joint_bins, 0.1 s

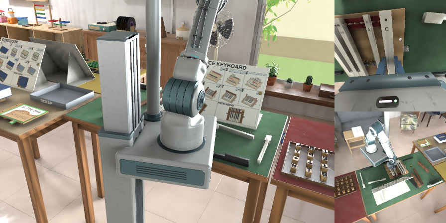R joints -76 35 23 128 -22 28 42, 16 357 851, -3 -13 -99, 96 -28 0, 22. Torso joints 540. Base. Camera 173 -821 1431, -18 89 -43, 98 21 2

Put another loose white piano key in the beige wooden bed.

128 129 128 127 128 128 128 1 128 128 128 128
